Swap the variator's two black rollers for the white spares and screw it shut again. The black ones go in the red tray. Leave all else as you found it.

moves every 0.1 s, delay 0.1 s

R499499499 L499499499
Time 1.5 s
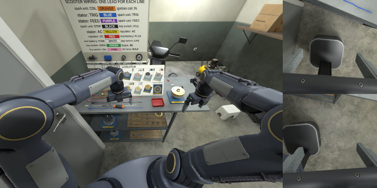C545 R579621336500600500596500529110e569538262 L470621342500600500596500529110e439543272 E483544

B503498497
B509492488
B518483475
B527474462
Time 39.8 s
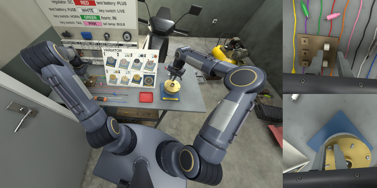C559 R562646368500600499566500425016e590566298 L394650375500600500502500400029e424554313 E517559

R500500499501562500500e490493500
R500500499500562500500
R501500499500559500484
R501500499500538500500
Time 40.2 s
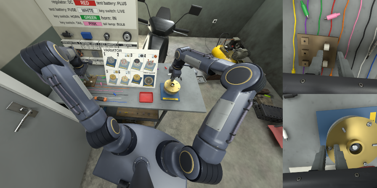C559 R562646369500600500483500402016e586562298 L394651375500600500502500400029e424554313 E517559

R501500498501514500500
hold
R501499499500500500500
hold
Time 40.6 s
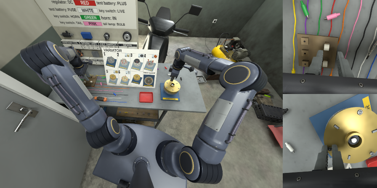C559 R562646369500600501461501408008e583561297 L394651375500600500502500400029e424554313 E517559

hold
hold
R500499499500475500500
R500499499500450500500e513510502
R500499499500439501500
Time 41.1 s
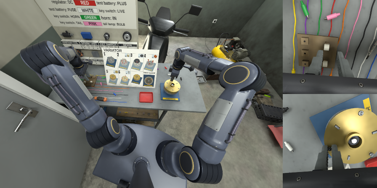C559 R562646369500600500464500407007e584561298 L394651375501600500502500400029e424554313 E517559

R500499499500437501500
R500499499500438500500
R500499499500438500500
R500499499500437500500e512512502
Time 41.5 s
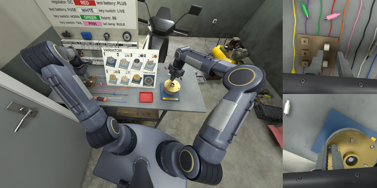C559 R562646369500600500548500412007e589565298 L394650375500600500502500400029e424554313 E517559

R500499499500437501500
R500499499500437501500
R500499499500438500500
R500499499500437500500e509512503
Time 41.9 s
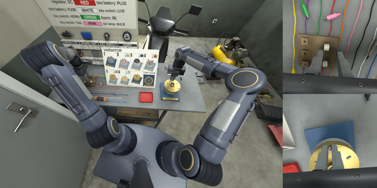C559 R562646369500600500600500494007e593569299 L393650375501600500502500400029e424554313 E517559

R500499499500438500500
R500499499500438500500
R500499499500438500500e508512502
R500499499500437501500
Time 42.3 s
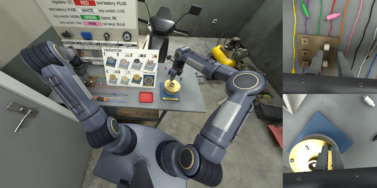C559 R562646369500600500574500567007e597573300 L393650375500600500502500400029e424554313 E517559

R500499499500439501500
R500499499500438500500e506512502
R500499499500438500500
R500499499500438501500
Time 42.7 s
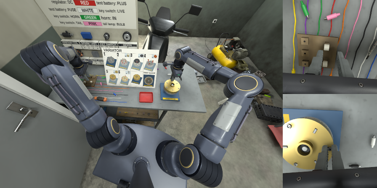C559 R562646369500600500494500600007e600578301 L393650375500600500502500400029e424554313 E517559

R500499499500437501500e506512502
R500499499500437500500
R500498499500442500510
R500499499500462501509
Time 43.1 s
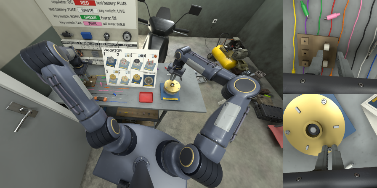C559 R562646369500600500418500558007e602582301 L393650375500600500502500400029e424554313 E517559

R500499499501484501500
hold
hold
hold
